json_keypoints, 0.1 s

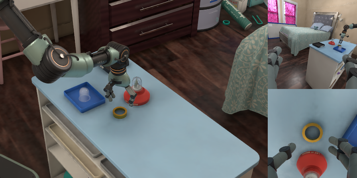R 371 -530 67, 7 -2 -100, -2 100 -2, 70, tips 0 -45 145, 12 43 146, -12 43 146. L 495 356 225, 39 -92 -7, -91 -39 9, 126, tips 0 75 145, 12 -74 147, -12 -74 147. Base. Camera -797 -1260 1201, 68 39 -62, 50 -86 1
{"right": {"points": [362.1, -527.5, 186.5, 371.7, -575.2, 67.9, 369.5, -484.9, 65.7], "thumb": [0.0, -44.7, 145.1], "index": [11.5, 42.8, 146.4], "middle": [-11.5, 42.7, 146.1]}, "left": {"points": [448.3, 466.2, 232.9, 428.2, 327.2, 231.0, 561.8, 384.8, 218.2], "thumb": [0.0, 75.1, 145.4], "index": [11.5, -74.1, 146.5], "middle": [-11.5, -74.1, 146.5]}, "base": [0.0, 0.0, 0.000]}

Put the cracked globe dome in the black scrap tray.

{"right": {"points": [366.7, -521.2, 207.7, 379.4, -572.3, 91.0, 390.3, -483.9, 87.5], "thumb": [0.0, -43.7, 145.1], "index": [11.5, 42.5, 146.4], "middle": [-11.5, 43.1, 146.1]}, "left": {"points": [448.6, 466.1, 232.9, 428.5, 327.1, 230.8, 562.1, 384.8, 218.2]}, "base": [0.0, 0.1, 0.000]}
